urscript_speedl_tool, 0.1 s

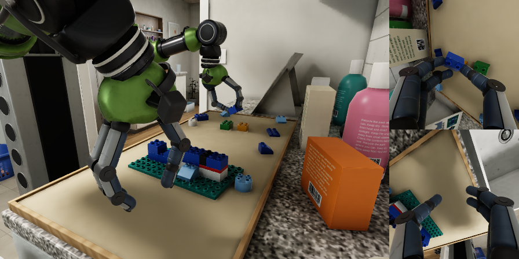R -61 156 258, 0 100 -1, -77 0 -64, 43, tips 0 -31 145, 12 29 147, -12 30 146. L 124 155 732, 54 80 -26, -71 60 37, 17, tips 0 18 145, 12 -24 147, -12 -8 143. Base. Camera 251, 0 30 95, 100 0 0

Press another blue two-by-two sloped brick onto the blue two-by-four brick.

speedl(in_tool([0.000, 0.000, 0.000, 0.00, 0.00, 0.00]), a=5) # right
rq_move(167) # right
set_thumb([0.000, 0.000, 0.000]) # right
set_index([0.000, 0.000, 0.000]) # right
set_middle([0.000, 0.000, 0.000]) # right
speedl(in_tool([0.185, 0.048, -0.020, -0.42, -0.11, -1.29]), a=5) # left
rq_move(249) # left
set_thumb([0.000, 0.016, 0.006]) # left
set_index([0.000, -0.012, 0.006]) # left
set_middle([0.000, -0.011, 0.004]) # left
set_base([0.000, 0.000, 0.00])
